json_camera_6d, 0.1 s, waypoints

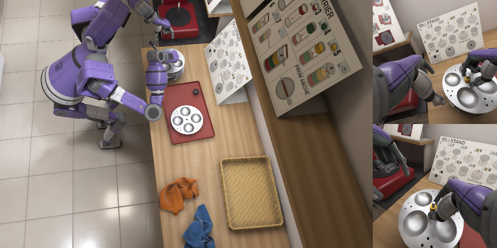R -99 -384 1764, -18 1 98, 96 -22 18, 15, tips 16 26 125, 15 68 126, 7 44 72, -10 40 65. L -125 -503 1756, 1 66 75, -96 22 -18, 51, tips 15 -2 124, 15 -92 126, 6 -44 74, -10 -40 66. Base. Camera 1551, 7 -43 -90
{"right": {"position": [-0.099, -0.384, 1.764], "rotation": [-0.222, -0.975, -0.028, 0.958, -0.224, 0.177], "gripper": 0.015, "thumb": [0.016, 0.026, 0.125], "index": [0.015, 0.068, 0.126], "middle": [0.007, 0.044, 0.072], "ring": [-0.010, 0.040, 0.065]}, "left": {"position": [-0.125, -0.503, 1.756], "rotation": [0.279, 0.721, -0.634, -0.960, 0.217, -0.175], "gripper": 0.051, "thumb": [0.015, -0.002, 0.124], "index": [0.015, -0.092, 0.126], "middle": [0.006, -0.044, 0.074], "ring": [-0.010, -0.040, 0.066]}, "base": [0.000, 0.000, 0.000]}

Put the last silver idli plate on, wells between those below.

{"right": {"position": [-0.099, -0.382, 1.758], "rotation": [-0.212, -0.977, -0.029, 0.961, -0.213, 0.174], "gripper": 0.021, "thumb": [0.015, 0.020, 0.125], "index": [0.015, 0.074, 0.126], "middle": [0.006, 0.044, 0.073], "ring": [-0.010, 0.040, 0.066]}, "left": {"position": [-0.126, -0.503, 1.757], "rotation": [0.276, 0.722, -0.634, -0.961, 0.212, -0.177], "gripper": 0.051, "thumb": [0.015, -0.002, 0.125], "index": [0.015, -0.092, 0.125], "middle": [0.006, -0.044, 0.075], "ring": [-0.010, -0.040, 0.066]}, "base": [0.000, 0.000, 0.000]}
